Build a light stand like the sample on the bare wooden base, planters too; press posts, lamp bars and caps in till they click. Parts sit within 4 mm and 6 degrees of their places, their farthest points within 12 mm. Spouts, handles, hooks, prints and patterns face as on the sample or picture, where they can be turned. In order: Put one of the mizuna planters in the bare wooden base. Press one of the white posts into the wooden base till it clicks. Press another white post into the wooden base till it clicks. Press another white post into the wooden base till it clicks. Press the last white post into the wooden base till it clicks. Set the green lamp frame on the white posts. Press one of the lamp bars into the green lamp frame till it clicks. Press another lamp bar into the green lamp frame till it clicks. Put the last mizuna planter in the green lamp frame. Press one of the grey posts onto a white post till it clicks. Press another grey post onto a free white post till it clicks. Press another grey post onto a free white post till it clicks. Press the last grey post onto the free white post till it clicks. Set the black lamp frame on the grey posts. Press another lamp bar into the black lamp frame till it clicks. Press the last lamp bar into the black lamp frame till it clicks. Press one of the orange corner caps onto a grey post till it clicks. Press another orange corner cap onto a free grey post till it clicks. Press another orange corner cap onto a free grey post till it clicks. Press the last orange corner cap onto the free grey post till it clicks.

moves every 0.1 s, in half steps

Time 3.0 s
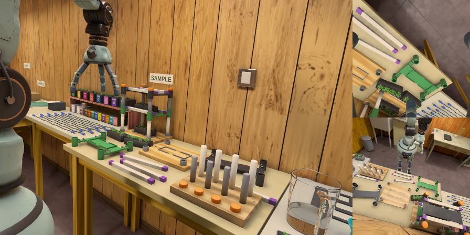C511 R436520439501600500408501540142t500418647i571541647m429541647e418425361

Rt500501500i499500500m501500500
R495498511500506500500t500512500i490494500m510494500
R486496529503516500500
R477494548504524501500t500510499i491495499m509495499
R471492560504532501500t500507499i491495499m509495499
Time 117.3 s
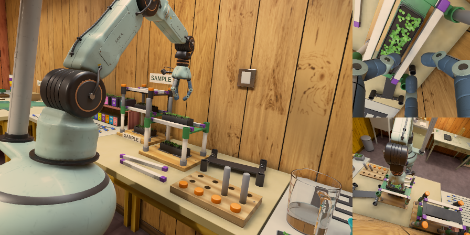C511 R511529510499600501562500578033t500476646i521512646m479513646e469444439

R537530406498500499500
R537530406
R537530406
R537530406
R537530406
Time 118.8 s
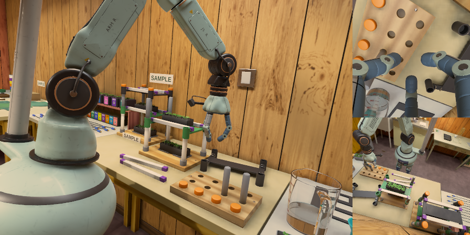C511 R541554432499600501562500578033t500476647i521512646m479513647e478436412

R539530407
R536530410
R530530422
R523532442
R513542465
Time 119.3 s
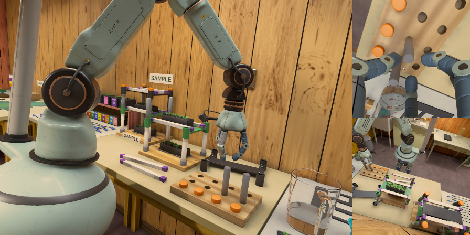C511 R549563412499600500562500578033t500476647i521512646m479513647e487439406

R506550485
R502550494
R501544498
R499526502
hold
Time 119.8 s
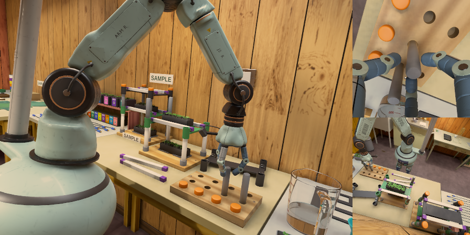C511 R550573411500600500562501578033t500476647i521512646m479513647e494444407

hold
hold
R504500501t500506500i495498500m505497500
R506500502500498500500t500504499i497499499m503498499
Rt500512495i485492493m515491493
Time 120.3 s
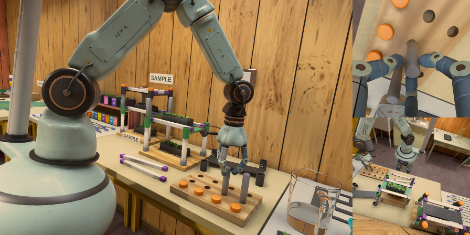C511 R551573411500600500562501579024t500480646i517510646m482510646e494444407

Rt500505500i497498500m504497500
Rt500499502i502501502m498501502
Rt500507497i491494496m510494495
R500498500t500518489i477486484m523486483
R500490500t500525483i470482475m530482475
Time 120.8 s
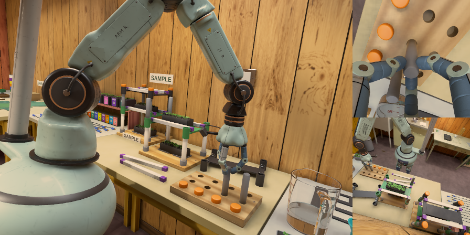C511 R551573411500600500561501579015t500484645i513508644m487508644e494444407

R500466500i471483477m528483477
R499446504t500523485i472484478m528484478
R490438520
R480440537i472483478
R469438556
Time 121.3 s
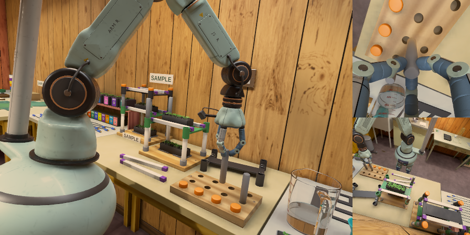C511 R548558417500600499562500579014t500485644i513508644m487508644e485438407

R460436572
R458436578502500501500
R456436580
R458436578
R456434580
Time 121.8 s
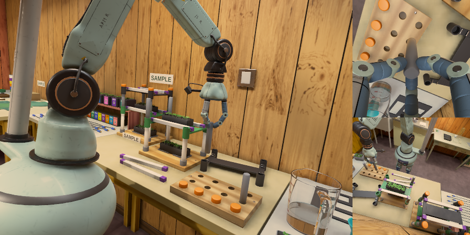C511 R536540438500600500562500579014t500485644i513508644m487508644e470432410

R459434579
R458436578
R458438578
R459438576
R466450564
